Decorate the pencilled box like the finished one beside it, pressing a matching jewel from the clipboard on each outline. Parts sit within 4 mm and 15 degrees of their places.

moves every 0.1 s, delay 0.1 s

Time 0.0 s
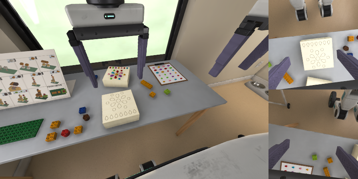C545 R581543315500600500405500470128e621487252 L488545304500600500405500470128e425490266 E483546

hold
E490500
E467500
E440500
E425500
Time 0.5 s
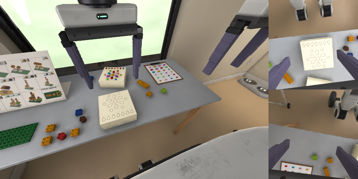C545 R575543321500600500407500463128e619487261 L483545303500600500407500463128e422490260 E479546

E432501
E456501
hold
hold
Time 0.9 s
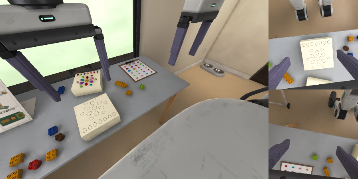C546 R548543337500600500420500440128e606487290 L464545295500600500420500440128e417490238 E464546

hold
hold
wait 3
B500500504
B501500511
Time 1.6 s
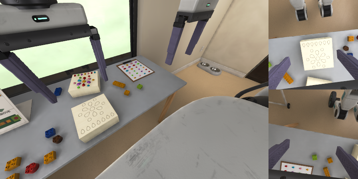C546 R547543338500600500421500439128e605487292 L463545295500600500421500439128e417490237 E463546

B502500518
B503500525
R499500500 B504500531
B504500537
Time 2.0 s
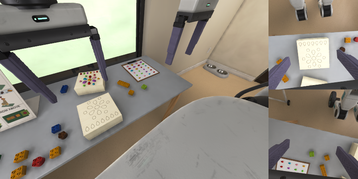C546 R547543338500600500421500439128e606487291 L463545295500600500421500439128e417490238 E463546

L499500500 B505500543
B505500549
B506501554
B506501559
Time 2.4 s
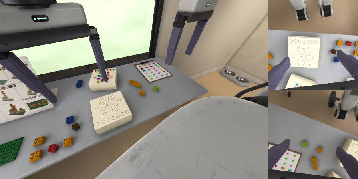C546 R547543338500600500421500439128e607487290 L463545295500600500421500439128e417490239 E463546

R499500500 B507500564
B507500568
L500500500 B508501572
L499500499 B508501575
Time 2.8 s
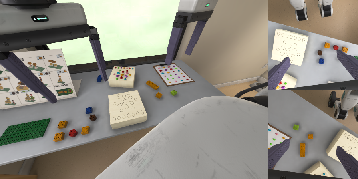C546 R546543338500600500421500439128e607487289 L463545295500600500421500439128e418490239 E463546

B509500578
B509500581
R500500501 B509501582
B509501583
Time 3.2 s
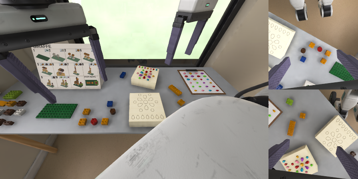C546 R546543338500600500421500439128e608487289 L463545295500600500421500439128e417490239 E463546

B509501584
B509501584
B509501584
B509500583
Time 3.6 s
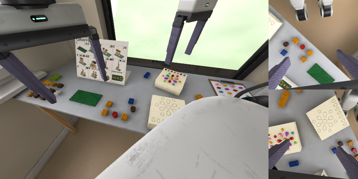C546 R546543338500600500421500439128e608487289 L463545295500600500421500439128e418490239 E463546

B509500581
B509501578
B508501576
B508501573
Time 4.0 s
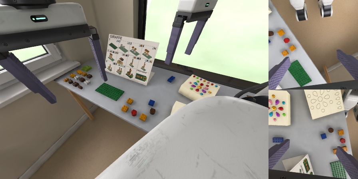C546 R546543338500600500421500439128e607487289 L463545295500600500421500439128e417490239 E463546

B507500570
B507500566
B507500561
B506501556
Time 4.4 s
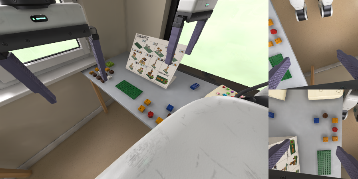C546 R546543338500600500421500439128e607487290 L463545295500600500421500439128e417490239 E463546

B505501551
L501500500 B505500545
R501500499 B505500539
B504500533
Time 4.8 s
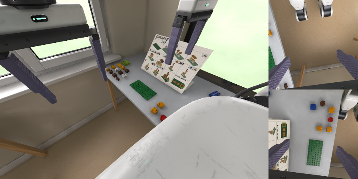C546 R546543338500600500421500439128e606487291 L463545295500600500421500439128e417490238 E463546

B503500527
B502500521
B501500514
R501500500 B500500507
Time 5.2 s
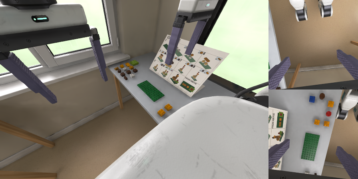C546 R547543338500600500421500439128e606487292 L463545295500600500421500439128e417490237 E463546

L501500500 B497500501
B489500499
B477500500
B465500500
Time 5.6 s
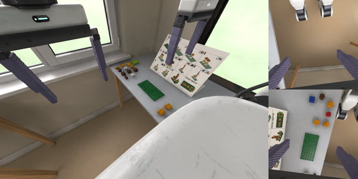C546 R547543338500600500421500439128e605487293 L463545295500600500421500439128e416489238 E463546

B455500500
B447500500
B441500500
B437500500
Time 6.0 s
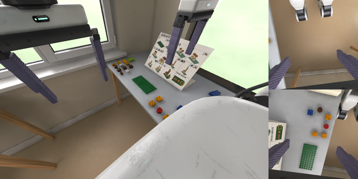C546 R547543338500600500421500439128e603487295 L463545295500600500421500439128e415490240 E463546

B435500501
B435500501
B437500500
B442500500
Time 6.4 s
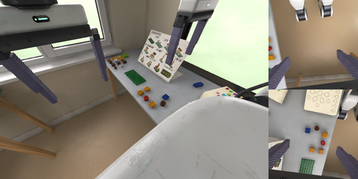C546 R547543338500600500421500439128e603487295 L463545295500600500421500439128e415490240 E463546

B448500500
L499500501 B456500500
B465500500
B476500500
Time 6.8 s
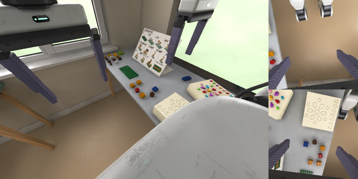C546 R547543338500600500421500439128e604487294 L463545295500600500421500439128e415490239 E463546

B487500500
B497500497
B501500490
B502500480
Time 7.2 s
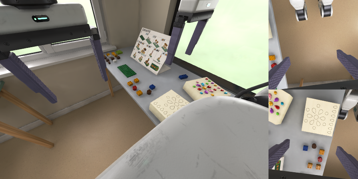C546 R547543338500600500421500439128e605487292 L463545295500600500421500439128e417490237 E463546

L501500500 B501500469
B501500459
R501500500 B502500450
B502500442
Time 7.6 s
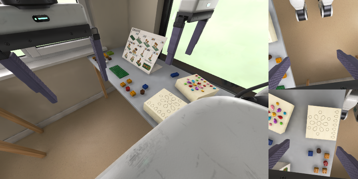C546 R547543338500600500421500439128e604487294 L463545295500600500421500439128e417490235 E463546

R501500500 B502499435
L501500500 B502499429
R501500500 B503500425
B503500422
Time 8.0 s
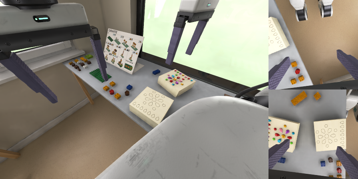C546 R547543338500600500421500439128e603487294 L464545295500600500421500439128e417490234 E463546

B503500421
B503500421
B503500423
B503500427
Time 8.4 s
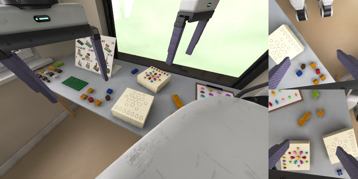C546 R547543338500600500421500439128e604488295 L464545295500600500421500439128e417490234 E463546

B503500431
B503500437
B502500445
B502500453
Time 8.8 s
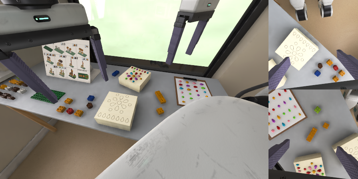C546 R547543338500600500421500439128e604488294 L464545295500600500421500439128e417490235 E463546

B502500462
R499500500 B501500472
L499500500 B501500483
R499500500 L499500499 B500500493
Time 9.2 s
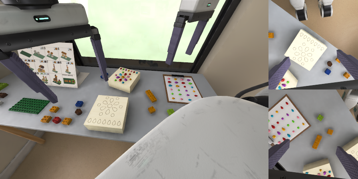C546 R547543338500600500421500439128e605488292 L464545295500600500421500439128e417490237 E463546

hold
hold
hold
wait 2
R503500503500502501500
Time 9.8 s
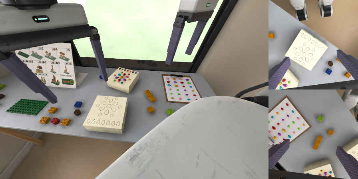C546 R547543338500600500421500439128e605487292 L463545295500600500421500439128e417490237 E463546

R508499508501505502500
R514499513502508503500
R520500517503511504500e513516499
R525502520502515504500e516521500
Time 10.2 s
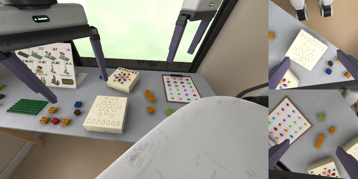C546 R550543341497600501417499444128e608489291 L463545295500600500421500439128e417490237 E463546

R529505523502517505500e516524501
R532509525502519505500e516527501
R534514526501520505500e515531503
R534519526499521505500e513533506
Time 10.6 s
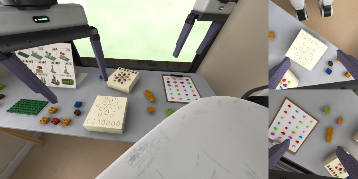C546 R562545351490599506406493467128e615500292 L463545295500600500421500439128e417490237 E463546

R533524526498521504500e510534509
R530528525497521503500e506534512
R524531524496520502500e502534515
R519532523495519500500e498532518
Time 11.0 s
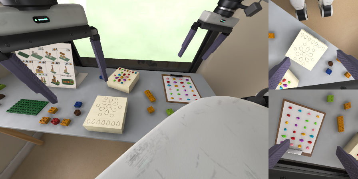C546 R576555362485599507401485498128e619515295 L463545295500600500421500439128e417490237 E463546

R514532523495517498500e494530521
R509529521496515497500e492525520
R505525520496513496500e490521520
R503520518497512495500e488514520
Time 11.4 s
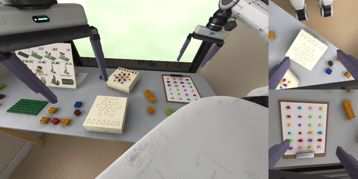C546 R583569372487599503404486525128e617528304 L463545295500600500421500439128e417490237 E463546

R501516517498510494500e488509518
R501512515498508494500
R500508513499507495500
R500504510500506496500
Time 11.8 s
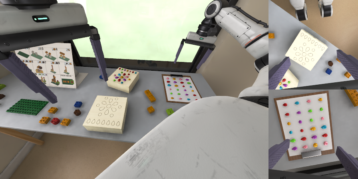C546 R583576379495600500408495540128e611533312 L463545295500600500421500439128e417490237 E463546

R500502507500504497500
R500501505500502498500
hold
hold
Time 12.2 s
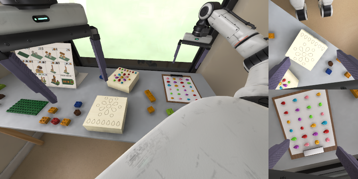C546 R583577383499600500411500546128e608535316 L463545295500600500421500439128e417490237 E463546

R500505502501497500460 L493500494
R499512504500492500460 L485500487
R499517505500486499460 L474500476
R499520506500482499500 L463500467
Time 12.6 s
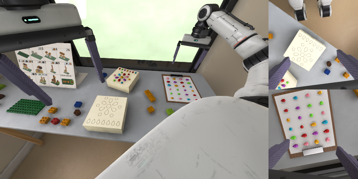C546 R583580384500600500409500541128e608535316 L460545292500600500421500439128e414490234 E463546

R499521506500480500500 L453499459e462505455
R499522507500479500460 L447499453e461509446
R499522507501478500460 L443500449e463515440
R499522507501478500460 L441500447e468520437
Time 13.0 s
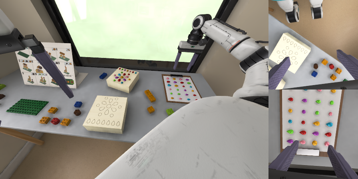C546 R583589386500600499401500512069e607536317 L441545275500600501421501439128e397493215 E463546

R500521506500478500500 L442500447e475523438
R499522506500479500500 L445500450e483524442
R499522507501480500500 L450500456e490521449
R500522506501482500500 L458499462e497514456
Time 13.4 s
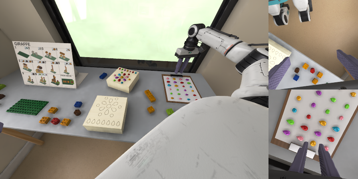C546 R582599389500600499402500479029e606538318 L417545252501600501421501439128e386503188 E463546

R500518504500487500500 L469499473e501508469
R500514502500492500500 L480500483
R500508502 L490500492
hold
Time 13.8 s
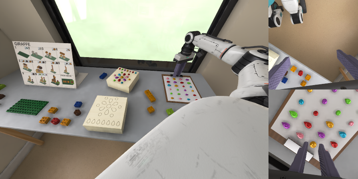C546 R582607391500600500409500460029e604540319 L403545240501600501421501439128e386508173 E463546

hold
hold
R500509500
R500517500
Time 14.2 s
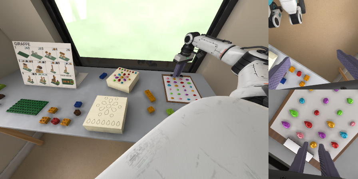C546 R582607391500600500409500459029e604540319 L402545239500600500421500439128e386508173 E463546

R499518500500499500500
R499513500
R500509500
R501506500
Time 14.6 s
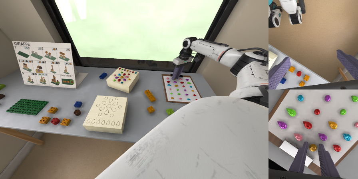C546 R582614391500600500409500458029e604541320 L402545239500600500421500439128e386508173 E463546

R500504500
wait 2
R500501500
R500499500
hold
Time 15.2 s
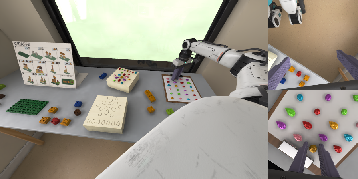C546 R582615391500600500409500458029e604541320 L402545239500600500421500439128e386508173 E463546

hold
R500499500500500500471
hold
hold
hold
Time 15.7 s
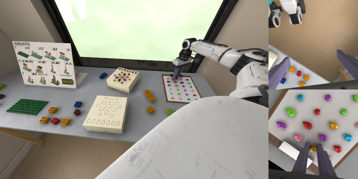C546 R582615391500600500409500458021e604541320 L402545239500600500421500439128e386508173 E463546

hold
hold
R501493500
R499485499
R490474493
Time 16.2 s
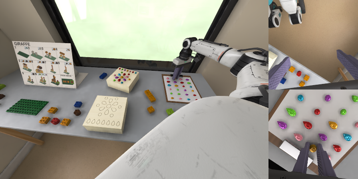C546 R582613391500600500409500458020e604541319 L402545239500600500421500439128e386508173 E463546

R479467487
R467468478
R457473472
R452479469
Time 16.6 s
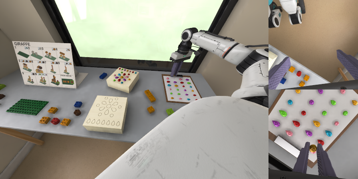C546 R571600384500600501409501458020e606538318 L402545239500600500421500439128e386508173 E463546

R450483468
R449487467
R449489467
R448490467
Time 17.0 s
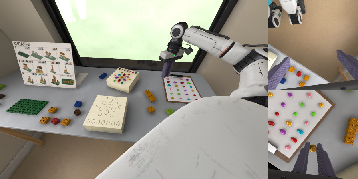C546 R550593370500600501409501458020e605538319 L402545239500600500421500439128e386508173 E463546

R448491467e479506517
R448493466
R449494466
R449496467 L500500500
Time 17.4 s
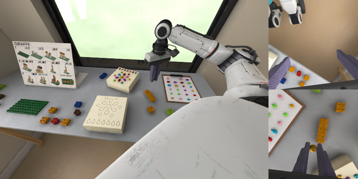C546 R527589355500600501409501458020e596542326 L402545239500600500421500439128e386508173 E463546

R448496467e462501520
R448497466e460489519
R448498467e458486517
R449500467e454488514
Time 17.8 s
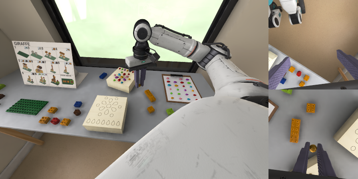C546 R505587340501600501409501458020e579541335 L402544239500600500421500439128e386508173 E463546

R449500467e453487511
R449502467
R449504467
R453507470
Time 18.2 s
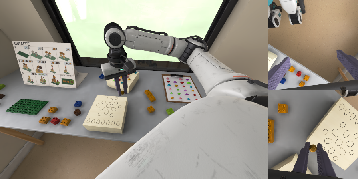C546 R483588326501600500409501458020e557537340 L402544239500600500421500439128e386508173 E463546

R460509474
R474511483
R486510491
R495506497
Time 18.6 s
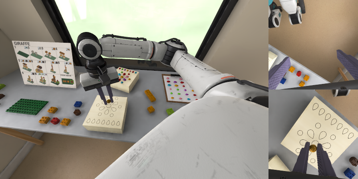C546 R468592316500600500409501458020e539538339 L402544239500600500421500439128e386508173 E463546

hold
R500500500
hold
R500502500
R500509500500499500500
